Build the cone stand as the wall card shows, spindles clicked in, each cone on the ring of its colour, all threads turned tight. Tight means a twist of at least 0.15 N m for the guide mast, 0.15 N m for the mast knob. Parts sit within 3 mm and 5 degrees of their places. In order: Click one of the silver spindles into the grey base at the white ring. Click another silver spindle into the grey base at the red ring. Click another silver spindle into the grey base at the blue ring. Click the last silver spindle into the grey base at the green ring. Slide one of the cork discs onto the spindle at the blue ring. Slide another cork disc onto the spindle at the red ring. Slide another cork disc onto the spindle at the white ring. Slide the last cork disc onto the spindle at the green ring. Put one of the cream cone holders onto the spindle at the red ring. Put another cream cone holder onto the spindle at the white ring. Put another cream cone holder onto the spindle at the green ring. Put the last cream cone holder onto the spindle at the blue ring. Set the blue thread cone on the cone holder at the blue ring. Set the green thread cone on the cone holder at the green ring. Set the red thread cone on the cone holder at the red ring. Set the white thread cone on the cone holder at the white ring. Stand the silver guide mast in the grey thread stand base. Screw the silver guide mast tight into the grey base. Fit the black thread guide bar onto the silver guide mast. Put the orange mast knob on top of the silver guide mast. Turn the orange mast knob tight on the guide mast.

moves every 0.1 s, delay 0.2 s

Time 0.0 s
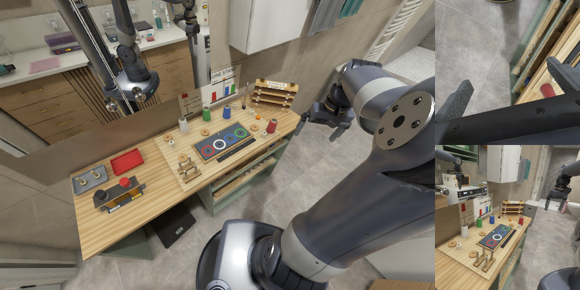C554 R588615341500600500403501522110e555528269

hold
B502499504
B507496513
B513491525
B520487538
R501500500 B526484549
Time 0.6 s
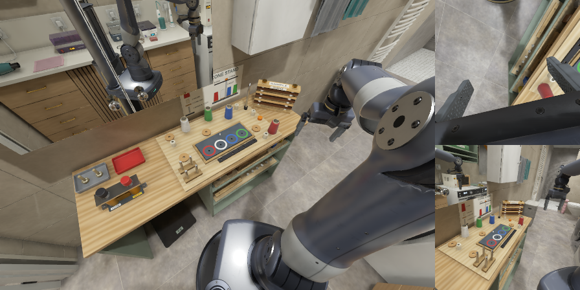C554 R589614341501600500403501523110e556528269

B531481558
B535479566
B538478571
B541477575
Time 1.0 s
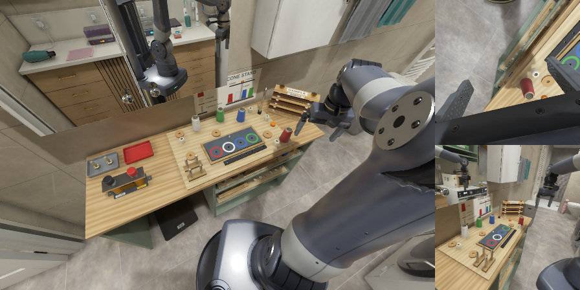C554 R588614341501600500403501522110e554528267

B541477575
B540477575
B537478569
B534480564
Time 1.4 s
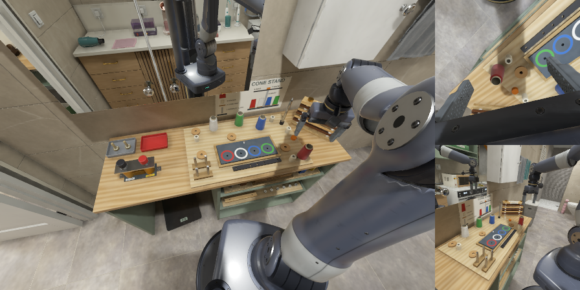C554 R588615341500600500403501522110e554528267

B529483555
B524485546
B518488534
B511493522
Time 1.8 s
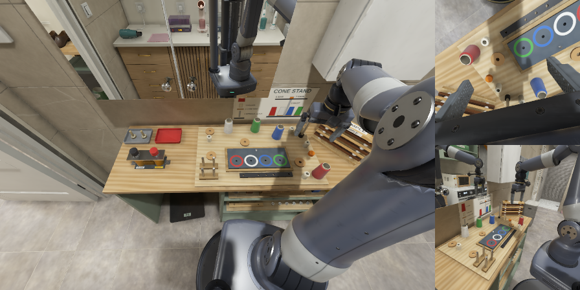C554 R588615341500600500403501522110e554528267

B505497510
hold
hold
hold
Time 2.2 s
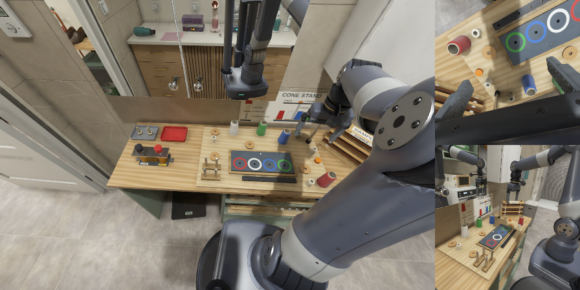C554 R588615341501600500403501522110e555528268

hold
R487505496500500500460
R473511493500500501460
R461515491500499501460
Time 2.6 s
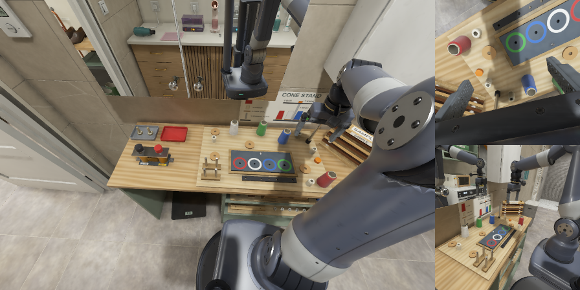C554 R586616341500600500403501523106e554528268

R455517492500499500460
R451517493500498500460
R451516494500498500460
R451515495500497501460
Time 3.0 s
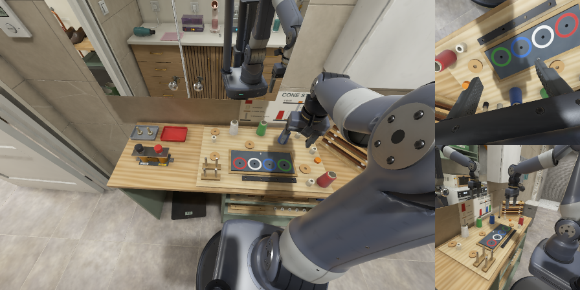C554 R567623338500600500402500521070e550527264

R451516496500497501465
R451517497500497501500
R452518497500496501500
R452519498500496500500
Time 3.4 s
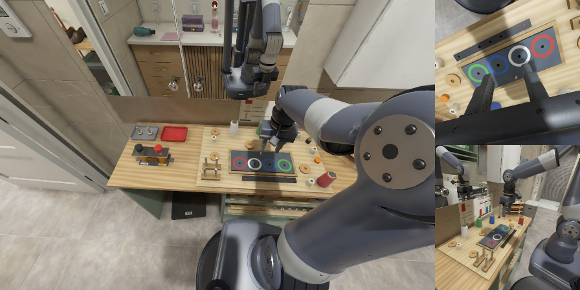C554 R546630336500600500401500517034e546527264

R453520498500496500500
R451520498500496501500
R451518498500497501500
R451515498500497501500
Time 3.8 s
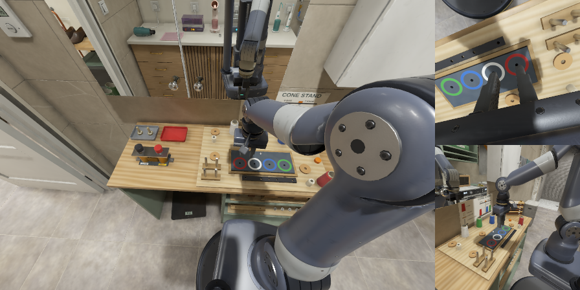C554 R527638335501600500401501511026e543528268

R451514498501497501500
R451513498500497501500
R452511497500498501500
R458509497
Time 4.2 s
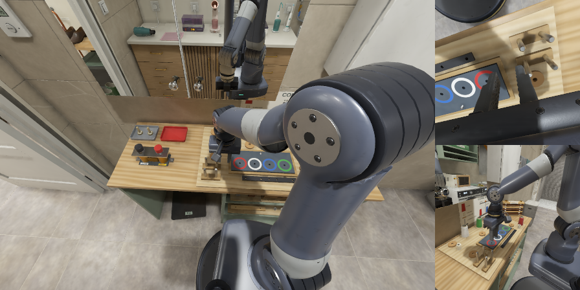C554 R503645334501600500400501506026e532531277

R468506498
R484503499
R496500500
R501499500
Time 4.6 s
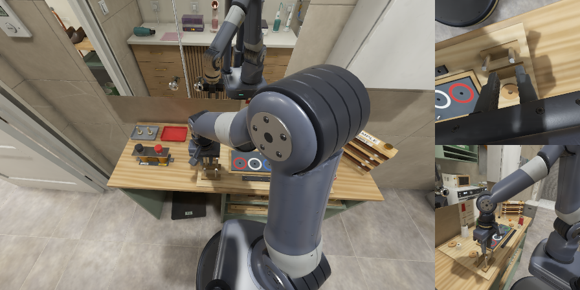C554 R489648333500600500400500505026e525534280

hold
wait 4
R502499499
hold
hold
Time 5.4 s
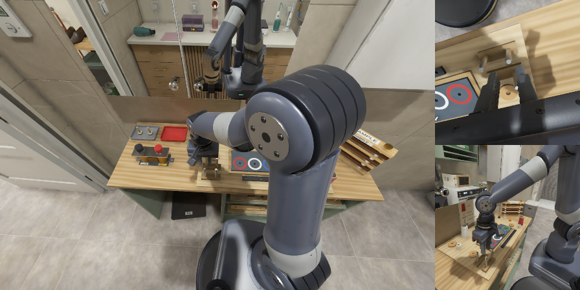C554 R489648333500600500400500505026e525534280

hold
R498503497
R496507494
R498508495
R500510498500499500500
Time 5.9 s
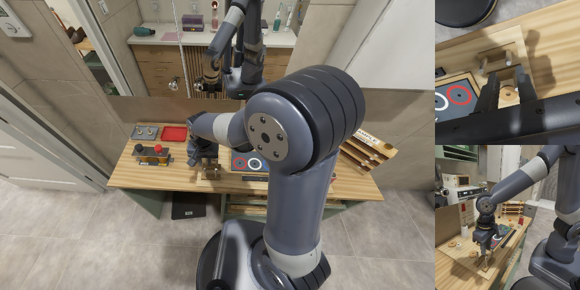C554 R488649332500600500400500505026e525534280

R501518500
R501526500
R501524499
R501517499
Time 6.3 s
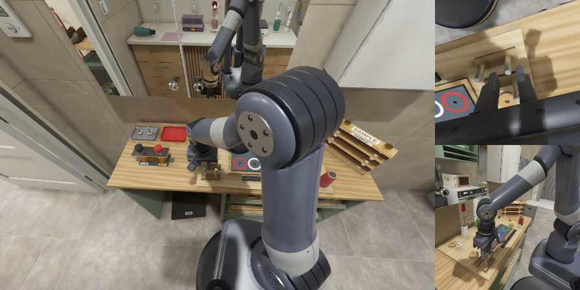C554 R488656331500600500400500504026e522536283

R501510499
R501505500
hold
hold
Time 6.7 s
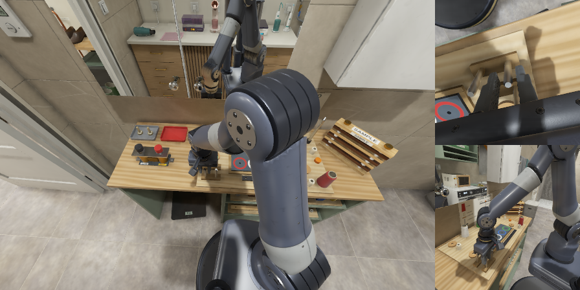C554 R488663331500600500400500504026e519539287

R501499499500500500474
hold
hold
hold
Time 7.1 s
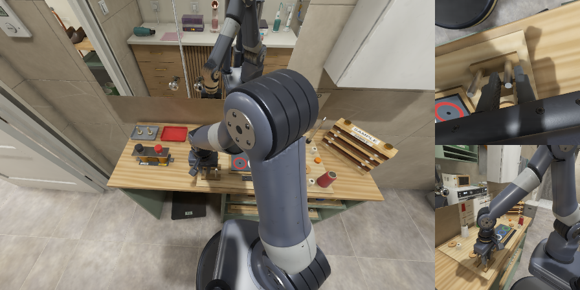C554 R488663331500600500400500504018e519539288

hold
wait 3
R500480500
R503463501
R516467508
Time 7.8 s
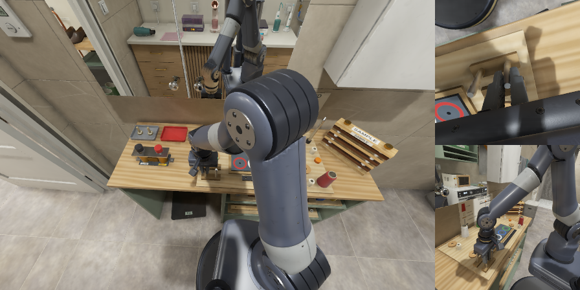C554 R488663331500600500400500504011e520538286

R531481515
R543493516
R549501513
R551506510
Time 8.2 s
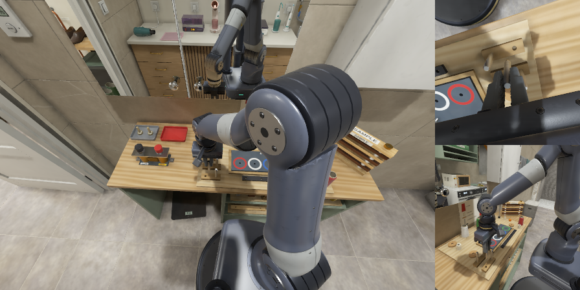C554 R495651335500600500400500504011e526534282

R553507510
R553505512
R552504514
R552505514
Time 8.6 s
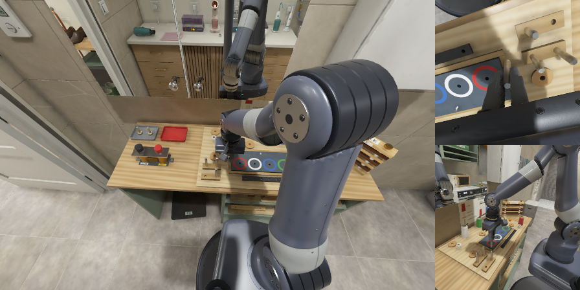C554 R519653341500600499400500504011e537534285

R550506512
R543506508
R532506503
R518504501
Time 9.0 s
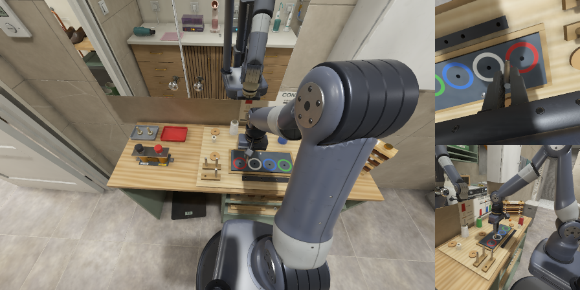C554 R541656347500600499400500505011e545535290

hold
hold
R500499499
hold
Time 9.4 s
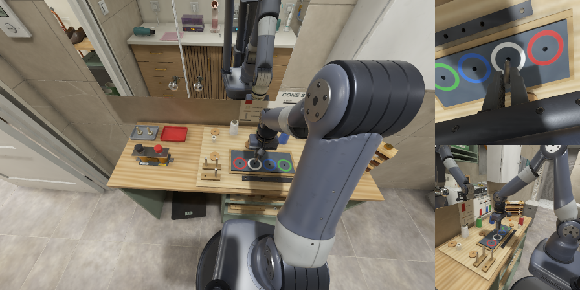C554 R547657347500600500400500504011e547536291

hold
hold
R500499499
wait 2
R500504499
R500508500
R500509500
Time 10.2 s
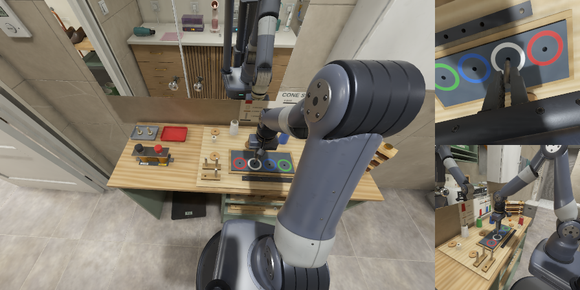C554 R547658347500600500400500504011e547536291

R500507499
R501504499
R501502499
hold
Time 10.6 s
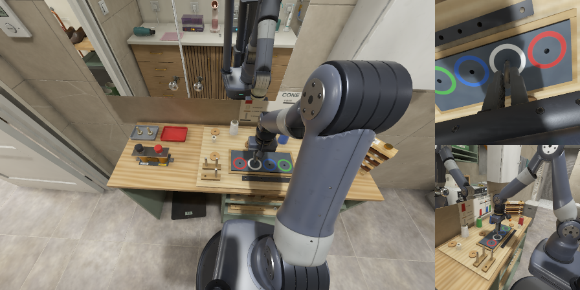C554 R547661347500600500400500504011e547537293

hold
hold
R500504499
R500509499500501500500
R500513499
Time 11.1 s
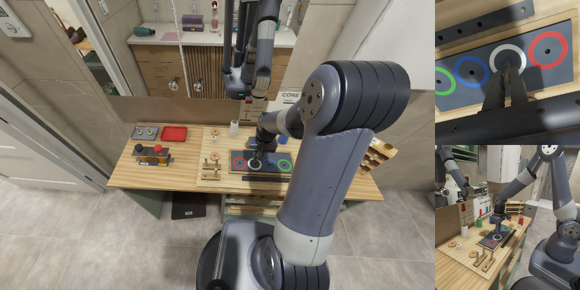C554 R547662347500600500400500504011e547538294

R501515499
R501516498
R500514498
R500507498
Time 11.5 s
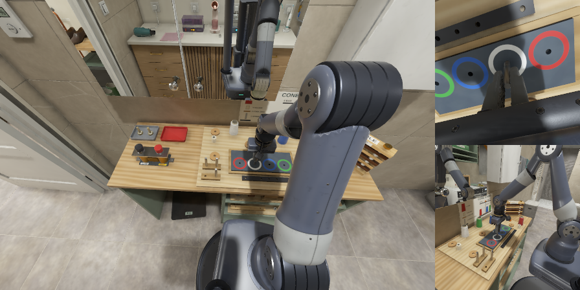C554 R547663348500600501400500505011e547539296

R500500498499500501511
R501499498
hold
hold
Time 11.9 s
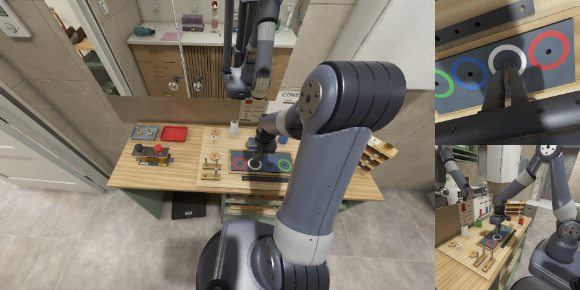C554 R547663347500600500400500505019e547538295

hold
R500499500
hold
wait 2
R500486499500499500500
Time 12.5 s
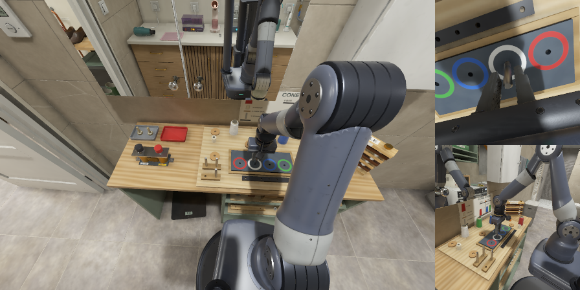C554 R547663347500600500400500505022e547538295

R497472499500497500504
R486469498501491500500
R473475497500485500500
R461485497500479500500
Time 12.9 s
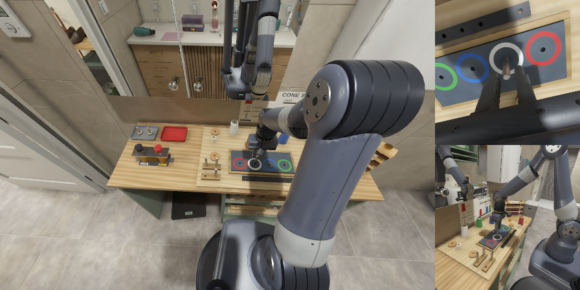C554 R544654347500600500400500499026e546535288

R453493497500475500500
R449498497500476500500
R448500496500479500500
R449501495500487501500
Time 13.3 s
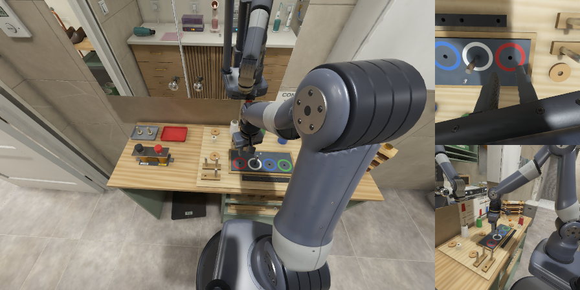C554 R528649346500600500405500469026e540534285

R449502495500495501500
R450504496
R452505499
R460505501
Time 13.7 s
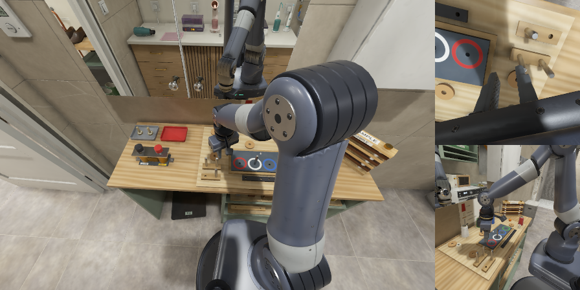C554 R502651344501600500411501454026e529536287

R470504502
R484502501
hold
hold
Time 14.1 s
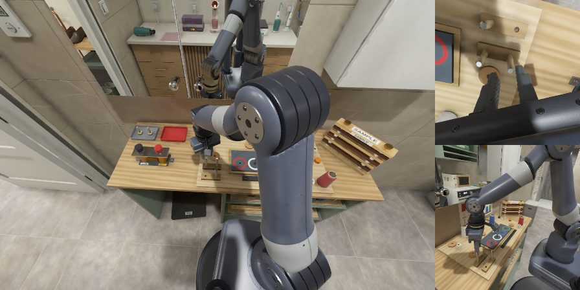C554 R489653345500600500411500454026e522539289

hold
hold
hold
R501505500
R501511500
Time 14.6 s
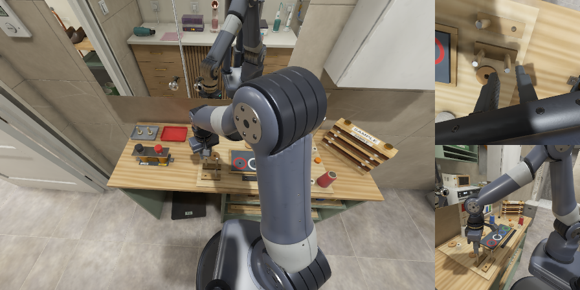C554 R488653345500600500411500455026e522539289

R501515499
R501515499
R501515499
R501515499
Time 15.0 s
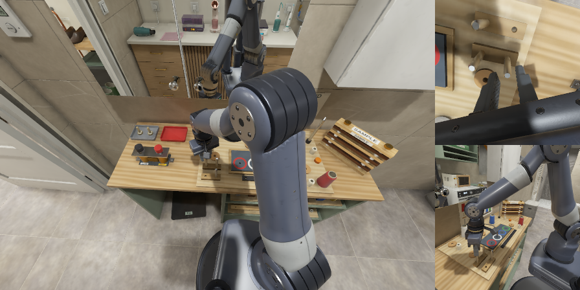C554 R488658345500600500411500454026e521541292

R501510499
R500505500
hold
R501500499
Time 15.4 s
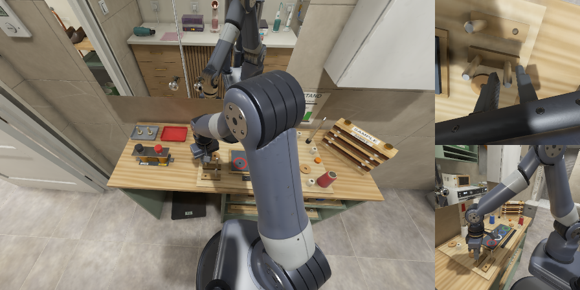C554 R488663345500600500411500454026e519543295

R501499499500500500474
hold
hold
R501500499
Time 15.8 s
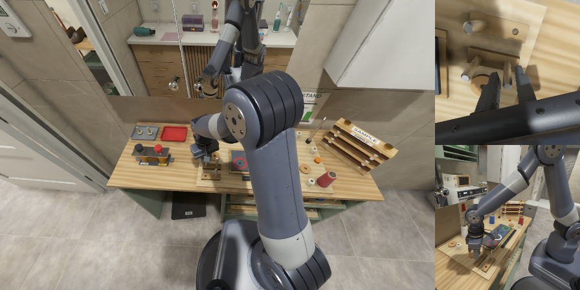C554 R488663345500600500411500454019e519543295

hold
hold
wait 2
R501480499
R502463501
